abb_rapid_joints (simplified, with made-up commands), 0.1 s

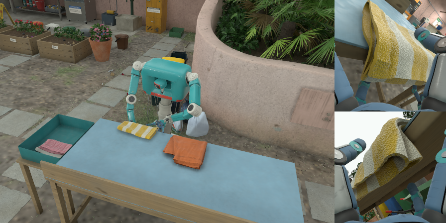R joints 42 5 -111 29 -78 -105 -13, 487 -117 757, 69 25 68, 63 26 -73, 89, tips 0 -51 123, 92 0 112, 0 51 123, -97 0 108. L joints 63 34 -114 107 -44 -88 -63, 474 103 802, 95 -30 -1, -4 -14 99, 88, tips 0 51 123, 96 0 108, 0 -50 123, -96 0 108. Torso joints 389. Base. Camera 2036 845 2095, -78 -31 -54, -40 91 5
T_ROB_R: MoveAbsJ [41.6,5.1,-110.6,28.9,-77.8,-104.6,-13.4], v10, fine, tool0;
T_ROB_R: g_MoveTo 88.6;
T_ROB_R: Set_thumb [0.0,-51.2,123.4];
T_ROB_R: Set_index [92.2,0.0,112.1];
T_ROB_R: Set_middle [0.0,50.8,123.0];
T_ROB_R: Set_ring [-96.5,0.0,108.3];
T_ROB_L: MoveAbsJ [63.2,34.4,-113.6,107.3,-44.1,-88.5,-63.0], v10, fine, tool0;
T_ROB_L: g_MoveTo 88.1;
T_ROB_L: Set_thumb [0.0,51.0,123.2];
T_ROB_L: Set_index [96.3,0.0,108.1];
T_ROB_L: Set_middle [0.0,-50.5,123.0];
T_ROB_L: Set_ring [-96.4,0.0,108.3];
Set_torso [388.6];
Set_base [0.0,0.0,0.0];

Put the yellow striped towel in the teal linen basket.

T_ROB_R: MoveAbsJ [41.9,4.8,-110.0,28.5,-77.6,-105.1,-13.9], v30, fine, tool0;
T_ROB_R: g_MoveTo 88.9;
T_ROB_R: Set_thumb [0.0,-50.4,123.3];
T_ROB_R: Set_index [96.0,0.0,108.2];
T_ROB_R: Set_middle [0.0,50.8,123.6];
T_ROB_R: Set_ring [-96.5,0.0,108.5];
T_ROB_L: MoveAbsJ [63.3,34.5,-113.6,107.4,-44.0,-88.4,-63.0], v10, fine, tool0;
T_ROB_L: g_MoveTo 88.7;
T_ROB_L: Set_thumb [0.0,51.5,123.0];
T_ROB_L: Set_index [96.4,0.0,108.0];
T_ROB_L: Set_middle [0.0,-50.8,123.0];
T_ROB_L: Set_ring [-95.8,0.0,107.9];
